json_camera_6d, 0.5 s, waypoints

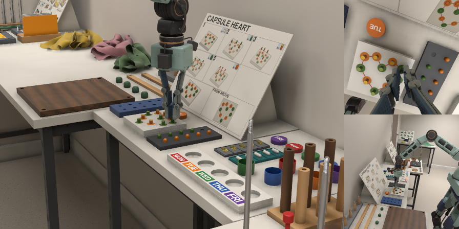R 1 -9 1540, 1 95 32, 89 14 -44, 9. Base. Camera 535, 0 -95 -32
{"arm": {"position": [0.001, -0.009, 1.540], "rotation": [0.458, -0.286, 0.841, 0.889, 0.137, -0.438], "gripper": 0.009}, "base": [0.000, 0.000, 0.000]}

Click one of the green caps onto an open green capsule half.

{"arm": {"position": [0.001, 0.001, 1.542], "rotation": [0.458, -0.286, 0.841, 0.889, 0.137, -0.438], "gripper": 0.000}, "base": [0.000, 0.000, 0.000]}
